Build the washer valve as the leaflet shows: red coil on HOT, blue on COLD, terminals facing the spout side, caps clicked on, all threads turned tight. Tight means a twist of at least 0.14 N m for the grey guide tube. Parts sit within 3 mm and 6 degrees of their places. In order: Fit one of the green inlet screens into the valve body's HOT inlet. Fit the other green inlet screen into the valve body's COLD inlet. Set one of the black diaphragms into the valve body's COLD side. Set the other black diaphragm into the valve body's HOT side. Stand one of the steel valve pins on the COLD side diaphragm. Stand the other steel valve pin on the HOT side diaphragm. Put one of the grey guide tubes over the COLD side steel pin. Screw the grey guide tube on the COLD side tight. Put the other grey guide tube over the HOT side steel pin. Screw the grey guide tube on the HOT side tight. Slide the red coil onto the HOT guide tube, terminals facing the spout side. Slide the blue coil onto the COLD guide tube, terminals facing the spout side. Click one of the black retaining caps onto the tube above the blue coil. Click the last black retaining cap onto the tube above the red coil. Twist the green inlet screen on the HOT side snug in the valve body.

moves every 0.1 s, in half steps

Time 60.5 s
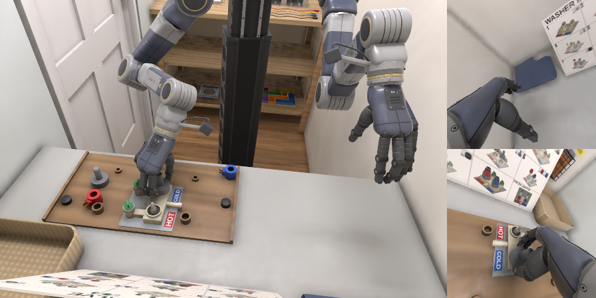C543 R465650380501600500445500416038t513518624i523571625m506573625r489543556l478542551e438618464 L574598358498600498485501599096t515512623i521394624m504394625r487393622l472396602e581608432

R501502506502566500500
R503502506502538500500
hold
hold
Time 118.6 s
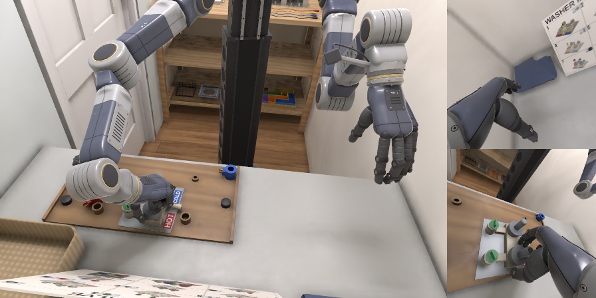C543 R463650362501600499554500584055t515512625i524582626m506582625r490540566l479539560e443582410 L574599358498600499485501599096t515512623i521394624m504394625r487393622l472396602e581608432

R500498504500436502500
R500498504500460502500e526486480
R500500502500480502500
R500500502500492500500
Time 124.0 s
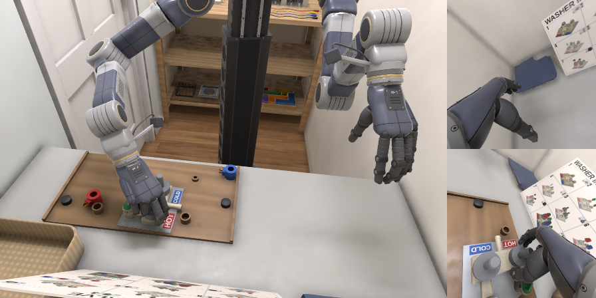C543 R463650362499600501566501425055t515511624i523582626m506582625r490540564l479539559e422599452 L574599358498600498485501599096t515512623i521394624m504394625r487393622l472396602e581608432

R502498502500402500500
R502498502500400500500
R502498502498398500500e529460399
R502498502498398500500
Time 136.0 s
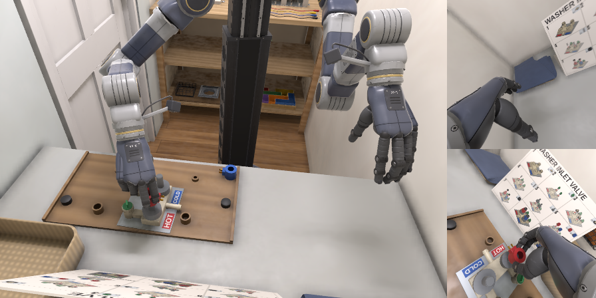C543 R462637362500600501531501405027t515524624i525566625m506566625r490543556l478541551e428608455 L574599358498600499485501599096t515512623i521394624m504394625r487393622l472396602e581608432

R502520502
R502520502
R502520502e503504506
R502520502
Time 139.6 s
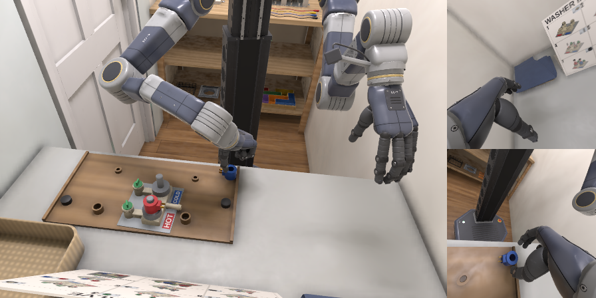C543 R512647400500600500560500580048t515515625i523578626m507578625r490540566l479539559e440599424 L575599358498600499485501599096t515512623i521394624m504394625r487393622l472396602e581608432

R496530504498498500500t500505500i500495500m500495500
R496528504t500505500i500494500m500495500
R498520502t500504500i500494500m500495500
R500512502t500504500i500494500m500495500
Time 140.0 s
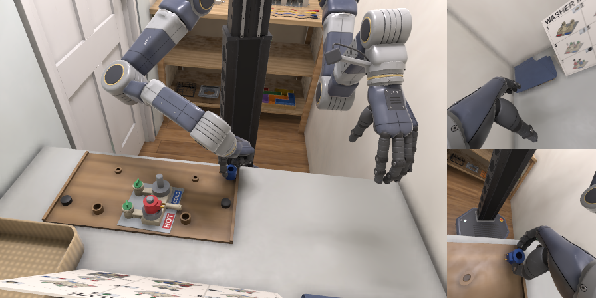C543 R511653400500600500560500580034t515521625i523570626m507571625r490540566l479539559e440602425 L574599358498600499485501599096t515512623i521394624m504394625r487393622l472396602e581608432

Rt500505500i500494500m500495500
R502502502t499502500i500494500m500495500
Rt499500500i500499500m500495500
Rt500505499i500497499m500499499
Rt501511497i499496498m499498498r500500498l500500499
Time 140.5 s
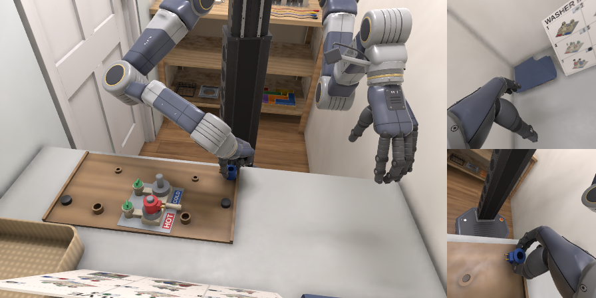C543 R511654400500600499559500580029t515522625i524566626m507566626r490540566l479539559e440602425 L575598358498600498485501599096t515512623i521394624m504394625r487393622l472396602e581608432

R500498500t501515497i499494498m499496498r500500497l501500497
R500490502t501513497
R500482502500504500500i499493499r500500497l501500497
R500468502500522500500m500495498r500500497
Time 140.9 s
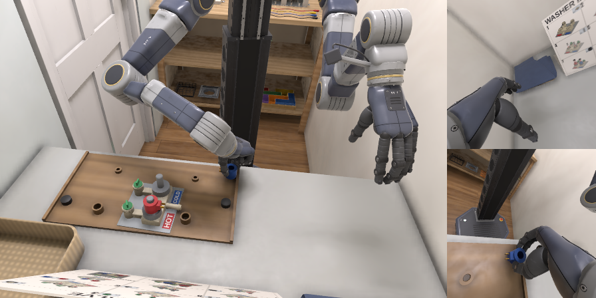C543 R511652400500600500560500580027t515524624i524567626m506567625r490540563l479539556e440602426 L574599358498600499485501599096t515512623i521394624m504394625r487393622l472396602e581608432

R498454502500546500500i499492498m500494498r500500497l500500498e473500530
R492444499500570500500t501513497r500500497l500500498e460506552
R484438495500586500500l500500498e458512568
R473440490502592500500r500501497l500501498e462516577
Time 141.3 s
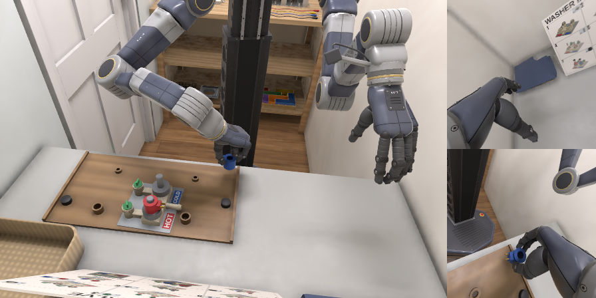C543 R509641399500600499591501542027t515524624i524566626m506566625r491540559l479539554e432603436 L574599358498600499485501599096t515512623i521394624m504394625r487393622l472396602e581608432

R465446485502594500500l500501498e471514579
R456458482500594500500e479516580
R450468478500592500500r499501499l500501499e489518577
R446478477500592500500e498520572
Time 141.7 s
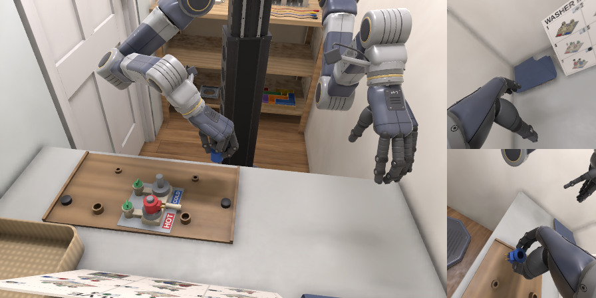C543 R501632396500600500598500482027t515524624i524566626m506566625r491541557l479540552e427607454 L574599358498600499485501599096t515512623i521394624m504394625r487393622l472396602e581608432

R444486477500594500500
R444494477502594500500r500501499l500501499
R442496475502592500500
R442498475500592502500
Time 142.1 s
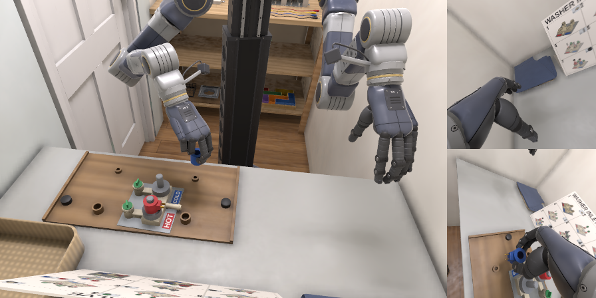C543 R488630390500600501563500422027t515524624i524566626m506566625r490542556l478542551e431613467 L574599358498600499485501599096t515512623i521394624m504394625r487393622l472396602e581608432

R442500475500594502500
R442502475500594500500
R444502475502592500500e529520469
R446504477502592502500e524514452
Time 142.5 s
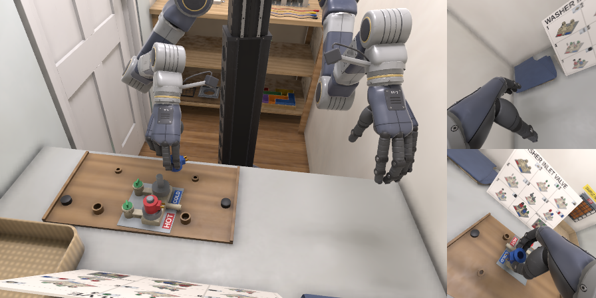C543 R475630384501600500497500400027t515524624i524566626m506566625r490542556l478542551e439619466 L574599358498600499485501599096t515512623i521394624m504394625r487393622l472396602e581608432

R452504480502590502500e523508442
R467506487502570502500e518504450
R479506492500544502500e511500465
R490504497500522502500
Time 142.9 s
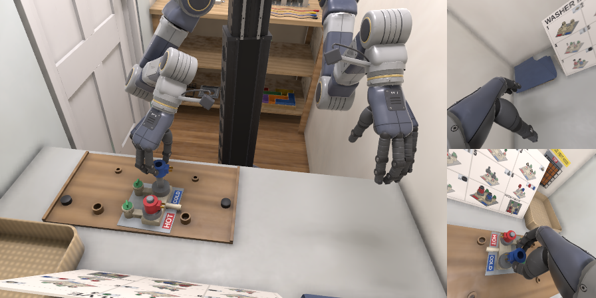C543 R465631379501600500441500420027t515524624i524566626m506566625r490542556l478542551e443620457 L574599358498600499485501599096t515512623i521394624m504394625r487393622l472396602e581608432

R498500502502508502500
hold
R502500502
hold
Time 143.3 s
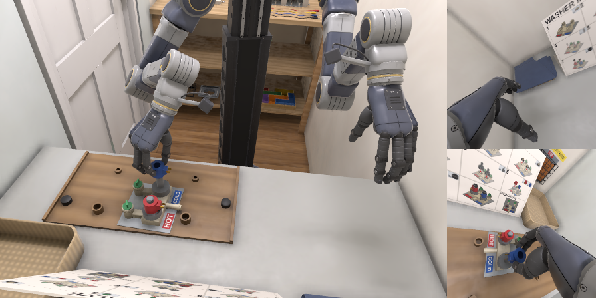C543 R464631379500600501438501422027t515524624i524566626m506566625r490542556l478542551e443620456 L574599358498600498485501599096t515512623i521394624m504394625r487393622l472396602e581608432

hold
hold
R502500504496500500500
R504504506494500501500
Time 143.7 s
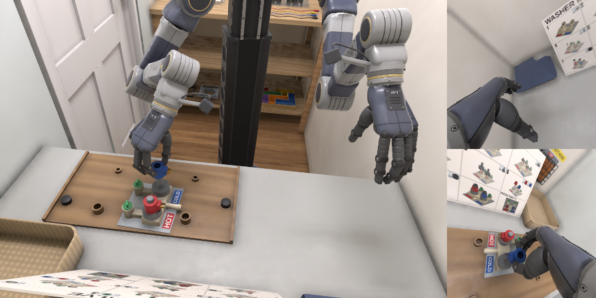C543 R465632379500600499438499422027t515524624i524566626m506566625r490542556l478542551e443620456 L574599358498600499485501599096t515512623i521394624m504394625r487393622l472396602e581608432

R504506504
R502506504
R500512502
R500518502
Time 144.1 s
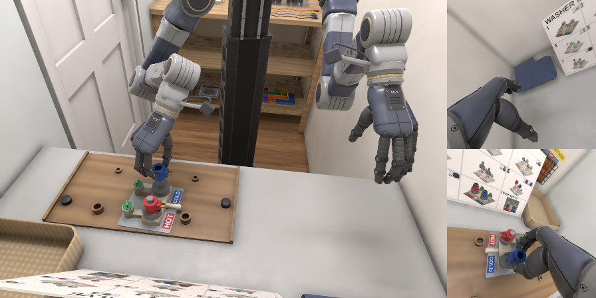C543 R465634379500600498438499422027t515524624i524566626m506566625r490542556l478542551e445622459 L574599358498600499485501599096t515512623i521394624m504394625r487393622l472396602e581608432

R502520502
R502520504
R500520504
R502522502
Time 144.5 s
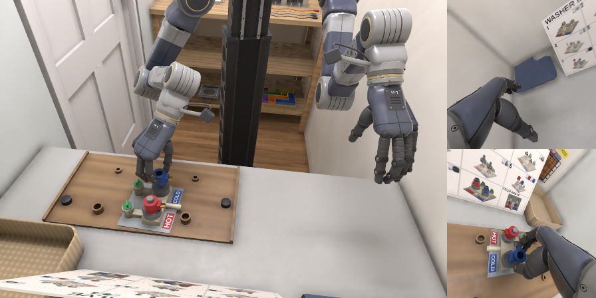C543 R465639380500600498438499422027t515524624i524566626m506566625r490542556l478542551e447623463 L574599358498600499485501599096t515512623i521394624m504394625r487393622l472396602e581608432

R502522502
R500520502e501500512
R500512502
R500504502
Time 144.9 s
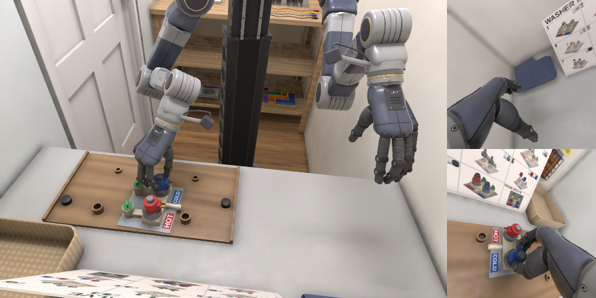C543 R465643379500600498438499422027t515524624i524566626m506566625r490542556l478542551e448624465 L574599358498600499485501599096t515512623i521394624m504394625r487393622l472396602e581608432

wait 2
Rt500507499i499496499m500497499
Rt500499500i500499500m500499500
Rt500498500i500501500m500502500
R502498504t500498500i500503500m500503500
R502492504t500497500i500504500m500504500
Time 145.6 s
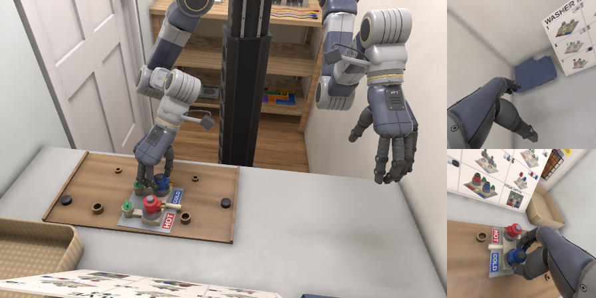C543 R465643380500600498438499422032t515522624i524569626m506569625r490542556l478542551e448624465 L574599358498600499485501599096t515512623i521394624m504394625r487393622l472396602e581608432

R504480502500498500500t500494500i500509500m500507500r500499502l500499501
R518462500500492500500t500496500i500507500r500497503l501497503
R540450497500486500500m500504500r500499506l500499504
R568456492500480502500r500499504l500499503
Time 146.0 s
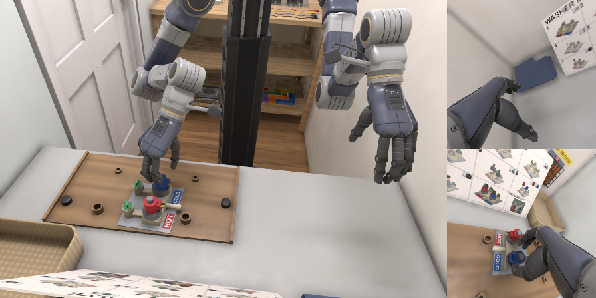C543 R471635379500600498444499417043t515517624i524576626m506575625r490540560l478540554e446622459 L574598358498600498485501599096t515512623i521394624m504394625r487393622l472396602e581608432

R591472490500476502500t500501500r500500503l501499506e500484428
R601486489500474500500r500500502e508486431
R601498489502474500500r500500502e517488436
R599514489502474498500r500500502e524492448
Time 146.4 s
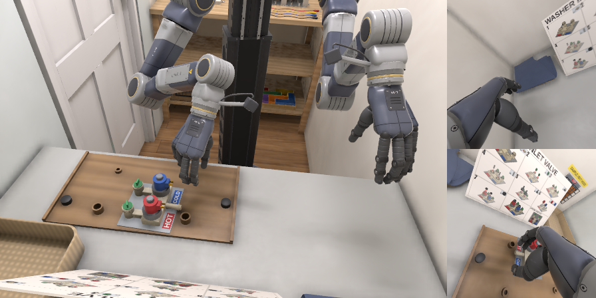C543 R490632376499600499459499409042t515518624i524576626m506575625r490540563l479539559e448619445 L575599358498600499485501599096t515512623i521394624m504394625r487393622l472396602e581608432

R593530490500474498500r500500502e525496464
R576550494500474500500r500500502
R556568495500476500500
R532562497500482498500
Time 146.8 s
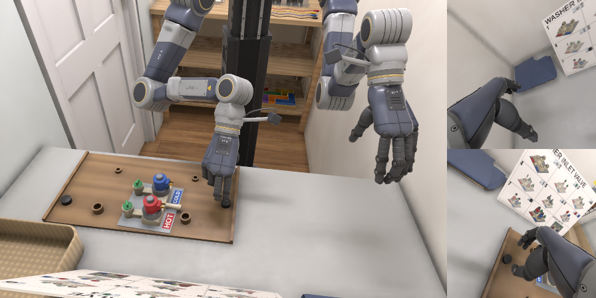C543 R507643374499600500477500403042t515518624i524576626m506575625r490540565l479539559e452620441 L575599358498600499485501599096t515512623i521394624m504394625r487393622l472396602e581608432

R512546501500488498500
R502526502
R500510502498498500500
hold
